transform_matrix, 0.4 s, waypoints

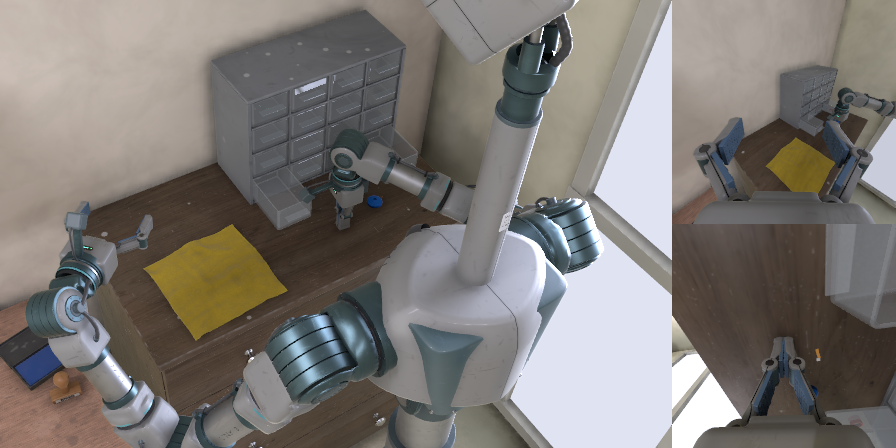R 514 -150 16, 0 0 -100, 100 -9 0, 0. L 443 352 371, 71 -70 -7, -70 -72 -1, 96. Base. Camera -499 578 1376, 55 -39 -74, -52 -85 5
right matrix: 0.094 0.996 -0.001 0.514 0.996 -0.094 -0.001 -0.150 -0.001 -0.001 -1.000 0.016; gripper: 0.000
left matrix: 0.041 -0.699 0.714 0.443 -0.058 -0.715 -0.696 0.352 0.997 -0.013 -0.070 0.371; gripper: 0.096
base: 0.000 0.000 0.000

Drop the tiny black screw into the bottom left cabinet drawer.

right matrix: 0.094 0.996 -0.001 0.512 0.996 -0.094 0.000 -0.151 -0.001 -0.001 -1.000 0.026; gripper: 0.014
left matrix: 0.041 -0.699 0.714 0.443 -0.058 -0.715 -0.696 0.352 0.997 -0.013 -0.070 0.370
